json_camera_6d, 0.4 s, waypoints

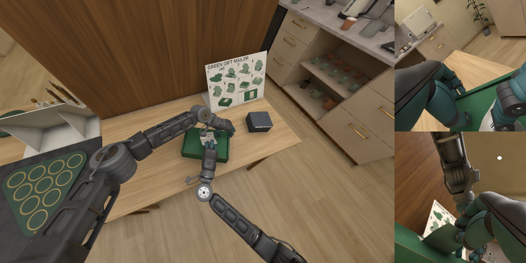R 61 60 658, 18 -55 82, 11 -81 -57, 0, tips 14 41 123, 23 49 124, 5 53 124, -10 43 56. L 146 21 711, 15 49 86, -99 11 11, 35, tips 16 -22 124, 24 -72 125, 6 -72 125, -10 -40 66. Base. Head 0 60. Camera 1504, 0 -50 -87
{"right": {"position": [0.061, 0.060, 0.658], "rotation": [-0.978, -0.190, 0.085, 0.108, -0.814, -0.571], "gripper": 0.000, "thumb": [0.014, 0.041, 0.123], "index": [0.023, 0.049, 0.124], "middle": [0.005, 0.053, 0.124], "ring": [-0.010, 0.043, 0.056]}, "left": {"position": [0.146, 0.021, 0.711], "rotation": [0.046, 0.865, -0.500, -0.988, 0.113, 0.105], "gripper": 0.035, "thumb": [0.016, -0.022, 0.124], "index": [0.024, -0.072, 0.125], "middle": [0.006, -0.072, 0.125], "ring": [-0.010, -0.040, 0.066]}, "base": [0.000, 0.000, 0.000], "head": [0.000, 1.047]}

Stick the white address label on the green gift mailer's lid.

{"right": {"position": [0.061, 0.061, 0.658], "rotation": [-0.978, -0.189, 0.085, 0.108, -0.814, -0.571], "gripper": 0.000, "thumb": [0.019, 0.067, 0.110], "index": [0.018, 0.032, 0.114], "middle": [0.005, 0.042, 0.118], "ring": [-0.010, 0.043, 0.056]}, "left": {"position": [0.145, 0.029, 0.723], "rotation": [0.045, 0.865, -0.499, -0.988, 0.112, 0.105], "gripper": 0.035, "thumb": [0.014, -0.022, 0.124], "index": [0.024, -0.072, 0.125], "middle": [0.006, -0.072, 0.125], "ring": [-0.009, -0.040, 0.066]}, "base": [0.000, 0.000, 0.000], "head": [-0.002, 1.047]}
